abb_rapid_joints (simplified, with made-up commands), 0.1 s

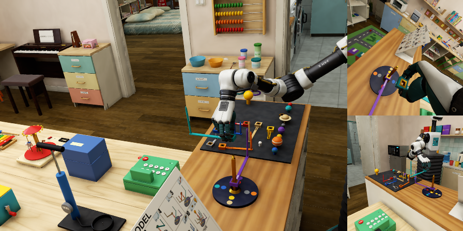R joints 32 41 89 56 -87 -15, 539 -417 217, -3 8 -100, 94 34 0, 26, tips 14 26 124, 23 67 125, 6 67 126, -10 43 56, -22 41 51. Torso joints 443. Base. Camera 1316 325 894, -51 -72 -46, -77 63 -13
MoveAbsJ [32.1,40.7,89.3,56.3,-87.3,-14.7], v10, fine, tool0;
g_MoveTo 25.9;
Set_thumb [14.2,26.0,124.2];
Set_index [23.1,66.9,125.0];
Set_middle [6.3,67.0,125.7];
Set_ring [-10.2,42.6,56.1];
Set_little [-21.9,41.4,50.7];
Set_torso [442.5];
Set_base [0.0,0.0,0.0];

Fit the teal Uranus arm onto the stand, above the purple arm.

MoveAbsJ [31.9,41.0,89.5,56.6,-87.0,-14.6], v400, fine, tool0;
g_MoveTo 11.0;
Set_thumb [16.1,56.0,113.2];
Set_index [21.5,52.3,120.4];
Set_middle [5.2,50.2,119.2];
Set_ring [-10.6,42.1,55.8];
Set_little [-21.5,41.4,50.7];
Set_base [11.9,4.1,3.8];
